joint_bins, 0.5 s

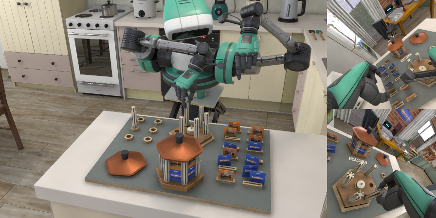R joints 131 -6 -91 88 -94 104 -69, 429 134 137, 0 -5 -100, 92 -38 2, 4, tips 13 32 123, 20 57 125, 6 45 63, -10 43 56, -22 41 51. L joints -11 102 72 115 97 -102 41, 401 331 289, -1 2 -100, -99 -12 1, 29, tips 15 -16 124, 15 -77 126, 6 -43 74, -10 -40 66, -22 -39 60. Torso joints 184. Base. Camera 1478 558 718, -79 -40 -47, -43 90 -3

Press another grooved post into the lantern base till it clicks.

130 128 130 126 129 130 126 0 130 126 129 128 130 129 128 128 128 128 128 128 128 128 128 128 128 128 128 128 128 128 78 128 128 128 128 128 128 128 128 128 128 128 128 128 128 128 128 128 128 128
